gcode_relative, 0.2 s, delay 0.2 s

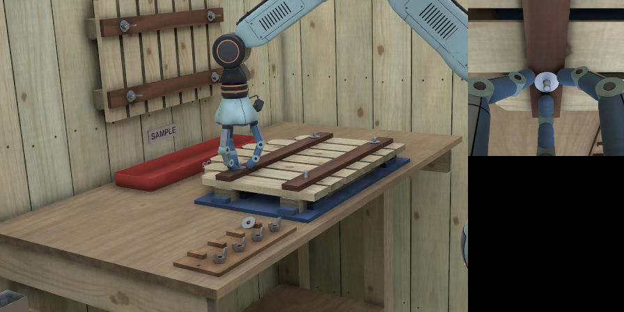R 510 123 80, 0 0 -100, -79 61 1, 29, tips 0 -22 146, 20 11 146, -19 11 146. Base. Camera -211 1445 467, 47 -85 -24, -88 -47 -6

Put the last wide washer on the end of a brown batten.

G91 G1 X-7.2 Y12.0 Z14.0 A0.0 B0.0 C-4.0 S40.3
M100 (index) -1.1 -0.3 0.1
